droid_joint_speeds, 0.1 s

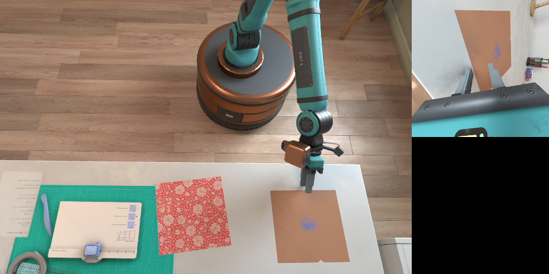R joints -76 13 108 -30 14 126, 289 802 814, 29 67 -68, 28 62 73, 36. Camera 708 851 1730, -19 -35 -92, -90 43 2

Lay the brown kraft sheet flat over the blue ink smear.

[-0.05, -0.30, 0.19, 0.12, 0.12, -0.10, 0.37]
